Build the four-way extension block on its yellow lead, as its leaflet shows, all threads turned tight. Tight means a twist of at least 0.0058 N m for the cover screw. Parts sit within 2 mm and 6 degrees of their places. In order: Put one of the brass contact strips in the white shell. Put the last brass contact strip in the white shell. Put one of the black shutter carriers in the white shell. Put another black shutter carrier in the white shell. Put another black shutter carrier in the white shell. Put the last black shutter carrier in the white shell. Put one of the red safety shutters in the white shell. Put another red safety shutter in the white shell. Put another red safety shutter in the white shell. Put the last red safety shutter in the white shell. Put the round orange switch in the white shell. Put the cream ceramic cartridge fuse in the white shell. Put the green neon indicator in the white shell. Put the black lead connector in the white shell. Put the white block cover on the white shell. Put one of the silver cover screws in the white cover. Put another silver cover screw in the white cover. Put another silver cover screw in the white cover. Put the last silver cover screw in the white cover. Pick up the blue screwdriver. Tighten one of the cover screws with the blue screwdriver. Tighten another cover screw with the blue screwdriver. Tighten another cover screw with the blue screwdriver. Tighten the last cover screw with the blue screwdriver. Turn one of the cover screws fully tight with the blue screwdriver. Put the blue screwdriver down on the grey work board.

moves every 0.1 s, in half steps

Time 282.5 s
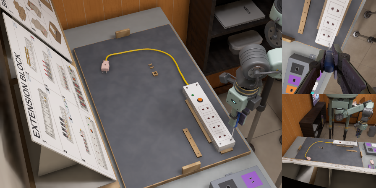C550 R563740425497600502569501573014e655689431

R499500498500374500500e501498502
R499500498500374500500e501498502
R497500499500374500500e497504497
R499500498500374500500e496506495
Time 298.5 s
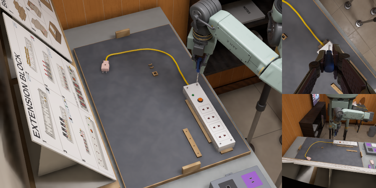C550 R542742484503600509589501454014e604703418

R502500499500624500500e489468510
R502500499499626498500e482472510
R501500497498624501500e482482508
R499500498498626501500e485480507
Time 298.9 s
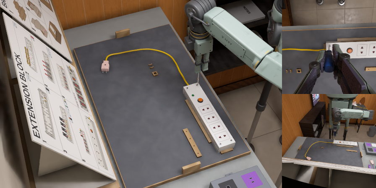C550 R542742484508600503520501402014e601698420

R499500498500624500500e478498505
R499500498500624500500e466526501
R499500498500614500500e479514501
R497500499498572501500e494494502
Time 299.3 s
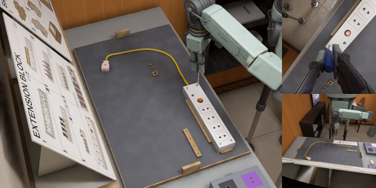C550 R542742483509600496441502419013e596700420

hold
hold
hold
hold
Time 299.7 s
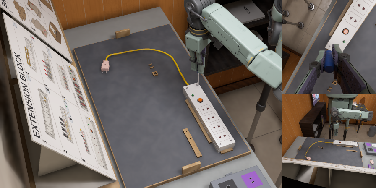C550 R542742483508599494437501422013e596699421

R498488501501492502500
R500478500501480502500
R500478500501448502500e523464507
R501488502500416500500e533450510
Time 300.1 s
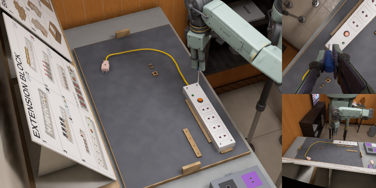C550 R542738483509600497459500409013e598695421

R501494502502396499500e540446514
R501496502503390501500e536468507
R500494500501386502500e531482504
R500496500500384500500e523498499
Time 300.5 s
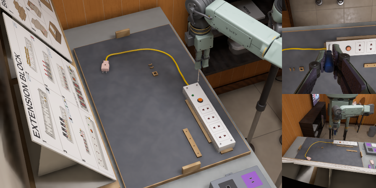C550 R542737484508600504537501407013e605687423

R498496501500386500500e519508494
R498498501502384499500e521510493
R498498501500384500500e520504498
R500498500500386500500e520510496
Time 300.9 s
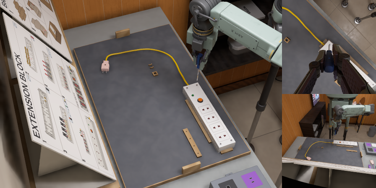C550 R542737484502600509594501465013e610688422

R500496500500388500500e512518492
R500496500500388500500e513512494
R500498500500384500500e515500499
R498498501500384500500e514490504
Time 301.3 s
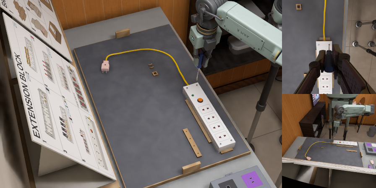C550 R542736484495600508590501544013e613690421

R497496499500384500500e506496500
R499498498500386500500e496504499
R500498500500384500500e492500501
R500498500500384500500e494486506
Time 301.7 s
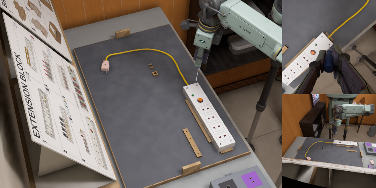C550 R541735484491600501529501596013e613689422

R500498500500386500500e487488504
R500500500500386500500e482492504
R499500498500388500500e476496504
R499500498500396500500e486482509
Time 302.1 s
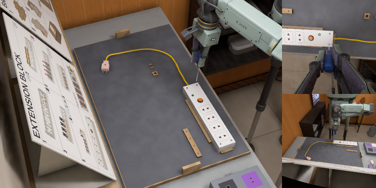C550 R541735483493600494451501587013e609687423

R500502500500420500500e484494503
R500506500500448500500e485504499
R500506500500474500500
hold
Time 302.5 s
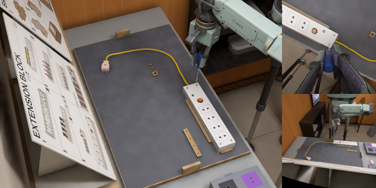C550 R541736483495600492426501567013e607686423

R503500501500498500500
R500500500
hold
R500500500500498500500
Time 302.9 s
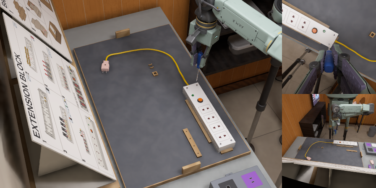C550 R541736483495600492425501566013e607686423

R500502500500488500500
R501506497500474500500e503496501
R501512497502456499500e492512496
R501516497503442501500e494506500
